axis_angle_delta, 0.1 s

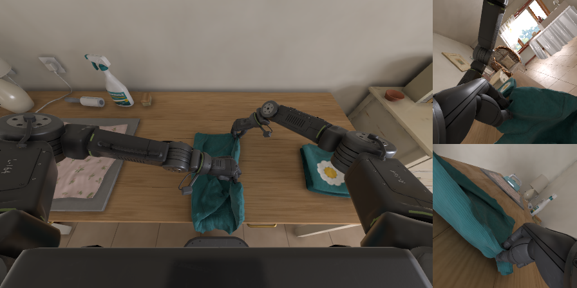R 571 -94 832, 2 13 -99, 12 98 13, 0, tips 14 34 106, 18 45 106, 3 42 107, -10 38 102, -23 40 92. L 326 -59 924, 0 -42 -91, 0 91 -42, 0, tips 12 -32 104, 18 -42 105, 3 -40 106, -10 -38 102, -24 -40 92. Base. Head 0 54. Camera 127 0 1403, 58 0 -81, 0 -100 0

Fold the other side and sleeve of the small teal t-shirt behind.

right position: 0.1 0.5 1.0; rotation: -0.99 0.15 0.06 4.1; thumb: 0.4 4.0 -2.4; index: -0.3 -2.3 -1.1; middle: 0.1 -1.2 -0.8; ring: 0.0 0.0 0.0; little: 0.0 0.0 0.0
left position: -0.2 1.1 -0.3; rotation: -0.98 -0.19 -0.02 2.3; thumb: 0.6 -3.5 -2.1; index: -0.3 2.1 -1.1; middle: 0.1 1.1 -0.7; little: 0.0 0.0 0.0
base: 0.0 0.0 0.0
